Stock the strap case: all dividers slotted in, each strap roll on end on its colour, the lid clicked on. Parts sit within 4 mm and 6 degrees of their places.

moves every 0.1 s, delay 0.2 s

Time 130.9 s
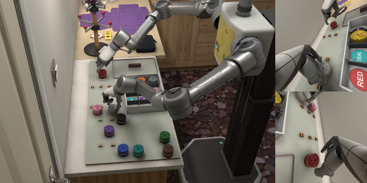C539 R448789665466590527438501421039t512512634i516589635m507547580r489544571e542722729 L468794584500600500579500438033t513485634i516417635m507453580r489456571e543720502

Lt500495500i501506499m500500499
Lt500488499i501513498m500500496r500500497
Lt501483498i502517497
Lt501484498m500500497r500500497
Lt501482497i502518496m500500497r500500497
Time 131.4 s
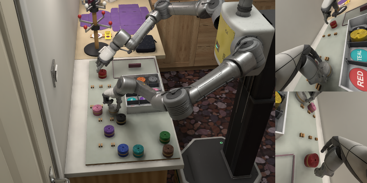C539 R448789665466590527438501421039t512512634i516589635m507547580r489544571e542722729 L468795584500600500579500438030t513483634i517420635m507453579r489456570e543720502

L502495500t501482497m500500497r500500497
L502490500t501482497m500500497r500500497
L501480500t501483497m500500497r500499497
L503471499t501483497m500500497r500499497
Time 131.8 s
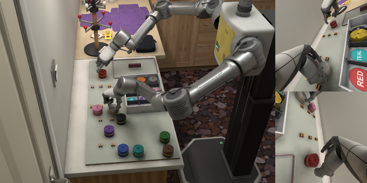C539 R448789665466590527438501421039t512512634i516589635m507547580r489544571e542722729 L468795584500600500579500438029t513482634i517421635m507453574r489456566e543720502

L515464502500498500500t501483497m500500497r500499497
L530465504500495500500t501483497m500500497
L544475507500493500500t501483497m500499498r500499498
L553489509500491499500t501483497m500499498e510507489
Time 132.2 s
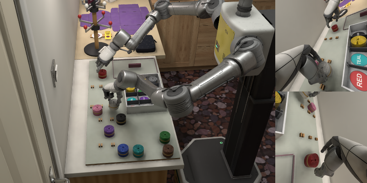C539 R448789665466590527438501421039t512512634i516589635m507547580r489544571e542722729 L470785584500600500579500439030t513483634i517421635m507453571r489455562e543715499

L558498510500490499500t501483497r500498499
L558500510500490499500t501483497
L558502510500491499500t501483497
L555504510499491499500t501483497e506522503
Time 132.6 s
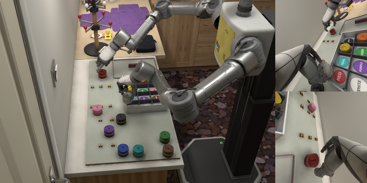C539 R448789665466590527438501421039t512512634i516589635m507547580r489544571e542722729 L490778587500600500586500449030t513483634i517421635m507452568r489454560e548717493

L539519507499493500500t501483497e506525506
L520535504t501482497
L508539501t501482497
L503530500500500499500t501483497
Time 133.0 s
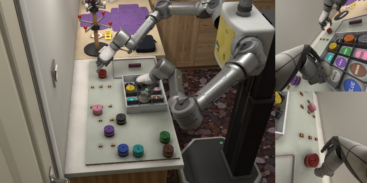C539 R448789665466590527438501421039t512512634i516589635m507547580r489544571e542722729 L510781591499600500592501460030t513483634i517421635m507452568r489453560e551727493

L501516499t501483497
Lt501483497
Lt501482497
Lt501482497
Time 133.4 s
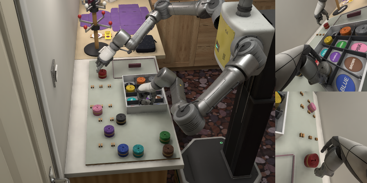C539 R448789665466590527438501421039t512512634i516589635m507547580r489544571e542722729 L512794591500600499592499461030t513483634i517421635m507452568r489453560e555735495

R501500499t500499500i500498500 Lt501486498i501514497
R501505499t500502500i500495500 L501500500t500495499i500505499
R501511500t500503500i500495500 L501501501t500501500i500499500
R501514500i500495500
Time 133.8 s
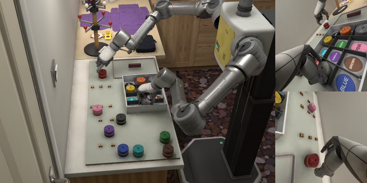C539 R448789665466590527438501421039t512512634i516588635m507547580r489544571e542722729 L512794591500600499592499461030t513483634i516421635m507452568r489453560e555735495

R501513500t500502500i500495500
R501507499t500502500i500495500 Lt500501500i500499500
Rt500502500i500495500 L502498499t499502500i500497500
Rt500503500i500501500 L502491499t499506500i500492500m500501503r500501503
